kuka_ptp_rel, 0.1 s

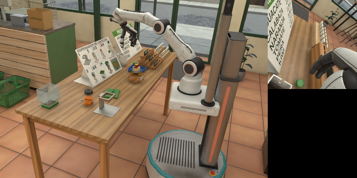R joints 28 46 47 -69 116 56, 618 -411 200, 0 13 -99, -56 -82 -11, 96, tips 21 8 177, 33 125 178, 9 125 178, -14 57 94, -30 56 85. Torso joints 430. Base. Camera 149 1559 851, 17 -86 -47, -97 -22 4

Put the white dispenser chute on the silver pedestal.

PTP_REL {A1 -0.46, A2 -0.77, A3 1.97, A4 0.43, A5 -3.49, A6 -0.30}
GRIP(96.1)
